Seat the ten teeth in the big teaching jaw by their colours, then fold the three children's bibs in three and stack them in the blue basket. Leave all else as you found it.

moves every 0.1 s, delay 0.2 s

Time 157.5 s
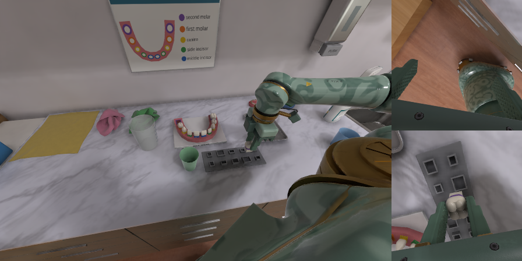C545 R548601337500600500506500400027e614538312 L387617242501600500579500562110e381557171 E462545

R469500522500518500500
R470500521500517500500
R470500521500517501500
R469499521501517501500
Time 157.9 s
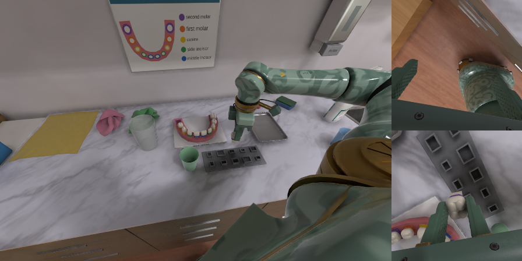C545 R536600345500600500484500401027e605541323 L387617242501600500579500562110e381557170 E462545

R470499521501518500500
R470499521501518500500e469503520
R470499521500517500500
R470499520500517501500
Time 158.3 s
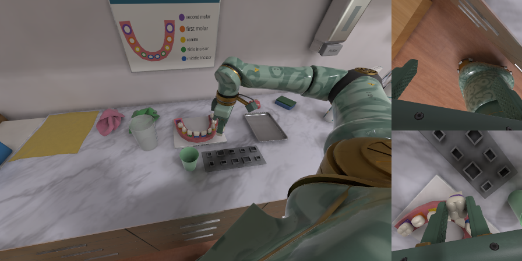C545 R522600356500600500455500411027e589545335 L387617242501600500579500562110e381557170 E462545

R470500521501517501500
R470500521501517500500
R470499521501518500500
R470499521501518500500
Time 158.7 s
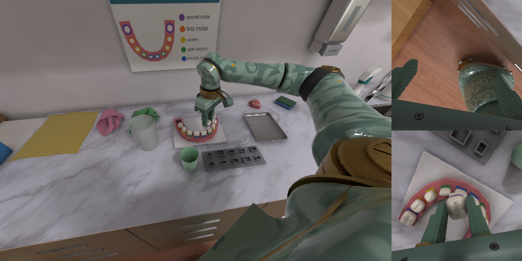C545 R509601365500600500434500425027e575547342 L386617242501600500579500562110e381557170 E462545

R471499521501517501500
R470500521501517501500
R470500521500518500500
R470499521500517500500
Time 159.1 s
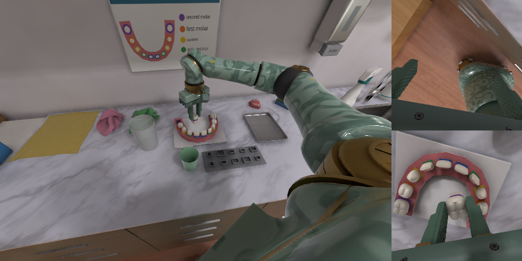C545 R497600373500600500419500442027e564548345 L387617242501600500579500562110e381557170 E462545

R471500521501517500500
R475509518501515501500
R481519514501511501500
R490524509501506500500
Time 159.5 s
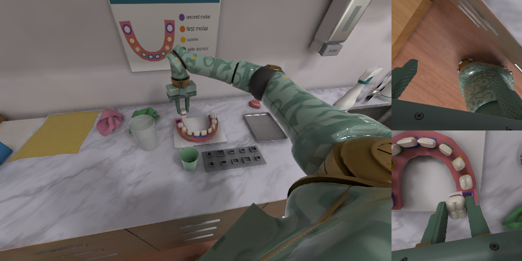C545 R483601383500600499405500468027e543549346 L387617242501600500579500562110e381557170 E462545

R497522504
R501513500
hold
R501500500
